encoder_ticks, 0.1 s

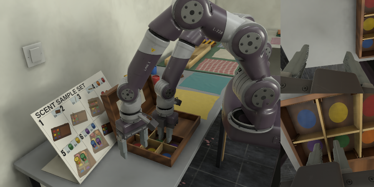R joints -47 43 24 84 -1 29 -34, 358 129 49, 1 0 -100, 99 -15 1, 26. L joints 21 20 28 100 1 31 -50, 405 322 134, 0 0 -100, -47 -88 0, 75. Torso joints 719. Base. Camera 113 870 650, 38 -81 -45, -92 -39 -6
1513,2532,2319,3002,2037,2378,1665,26,2288,2278,2369,3187,2054,2404,1484,75,719,0,0,2048

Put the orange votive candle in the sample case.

1521,2463,2314,3046,2038,2409,1677,34,2287,2277,2369,3188,2054,2404,1485,75,719,0,0,2048
